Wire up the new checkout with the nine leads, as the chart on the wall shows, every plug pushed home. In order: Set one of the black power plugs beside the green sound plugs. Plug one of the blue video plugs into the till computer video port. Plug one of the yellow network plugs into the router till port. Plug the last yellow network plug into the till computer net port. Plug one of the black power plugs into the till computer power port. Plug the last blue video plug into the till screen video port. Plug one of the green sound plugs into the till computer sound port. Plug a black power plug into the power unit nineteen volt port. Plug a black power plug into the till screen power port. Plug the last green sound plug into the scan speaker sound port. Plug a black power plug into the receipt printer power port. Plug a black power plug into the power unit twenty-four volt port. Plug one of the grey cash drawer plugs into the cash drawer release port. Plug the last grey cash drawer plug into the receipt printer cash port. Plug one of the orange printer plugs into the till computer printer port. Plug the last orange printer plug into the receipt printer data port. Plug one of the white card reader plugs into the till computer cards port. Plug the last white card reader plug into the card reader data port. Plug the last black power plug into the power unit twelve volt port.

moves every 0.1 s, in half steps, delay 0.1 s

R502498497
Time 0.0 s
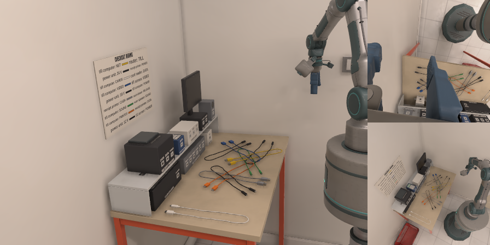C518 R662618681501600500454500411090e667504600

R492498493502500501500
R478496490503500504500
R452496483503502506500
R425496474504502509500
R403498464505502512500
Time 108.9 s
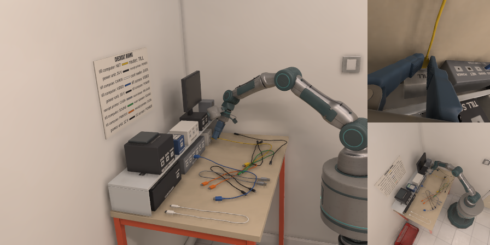C518 R535686724457589486467470411012e627594671

hold
R497496498
R494496499
R490496501
R485498503
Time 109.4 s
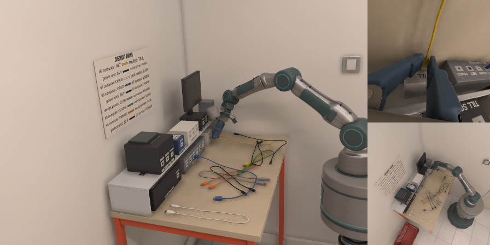C518 R534686725457589486467470411013e626595672

R485498503
R484498505
R484498505
hold
R493498501
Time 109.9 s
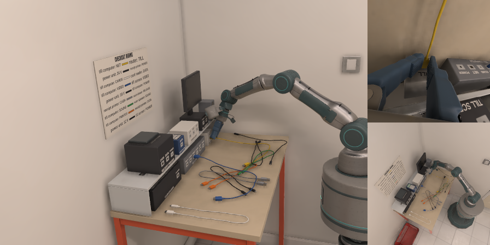C518 R532686725457589485467469411013e625597673

R496498500
R497498498
hold
hold
R501498498
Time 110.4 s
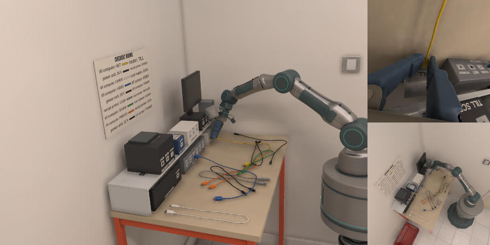C518 R532686725457589486467470411013e625596672

R505498496
hold
hold
hold
R505496496500500500510
R505496496500500500508
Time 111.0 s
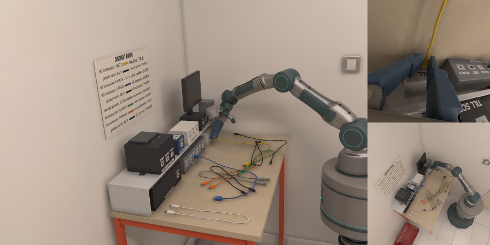C518 R532686725456589486467470410013e626595672

hold
hold
hold
hold
R504490497
R510472499
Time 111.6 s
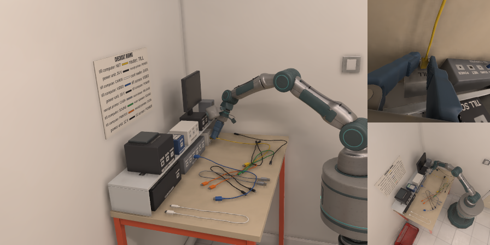C518 R533685725456589486467470410021e626595672

R515462497500498500515
R519464490500496500500
R524478470501490498500
R529486443501482498500
R535492416501472498500
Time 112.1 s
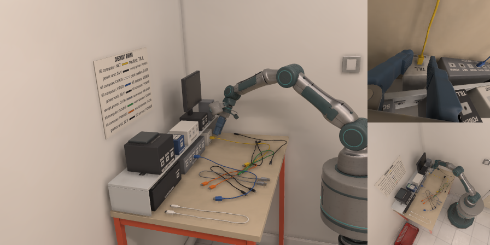C518 R538679719457589483474470408036e630587668

R543494398501464498500
R549494388501460498500
R552494385501460498500
R552494382501460498500
R551494384501460498500
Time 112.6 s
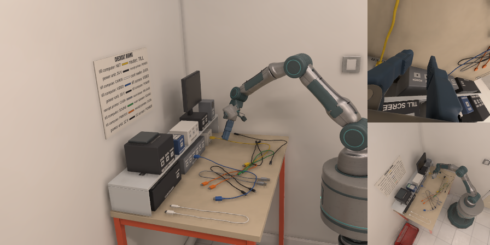C518 R550678692465590472506472404036e636573656

R551494384501460498500
R552496385501460498500
R552496385501458498500
R552494385501458498500
R549500392501462498500
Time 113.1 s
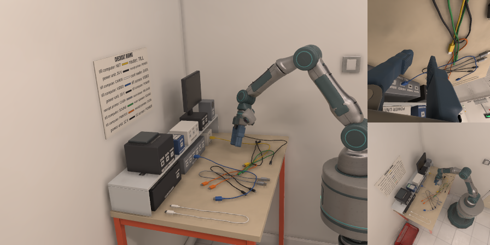C518 R564677659479590463542475413036e642563642

R544510405501466498500
R534518427499474497500
R521520454499484497500
R510516478498492499500
R505508491
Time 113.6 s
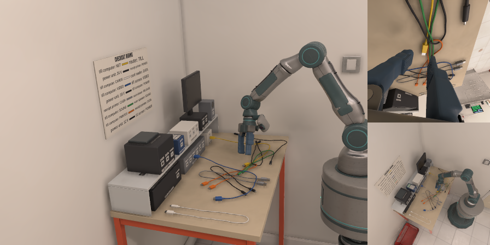C518 R570681646486591461556474421036e643561637

R504500497
hold
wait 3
R502498501
hold
R502498501
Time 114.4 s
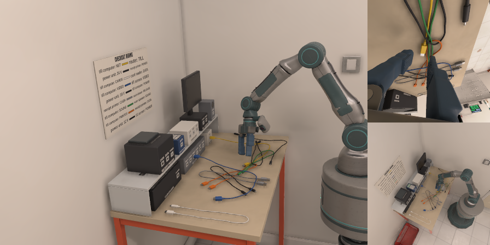C518 R570682646486591460556474421036e643561637

hold
hold
R500502500508498498464
R499506502516496495500
R497512505528492490500
R495518509539490487500
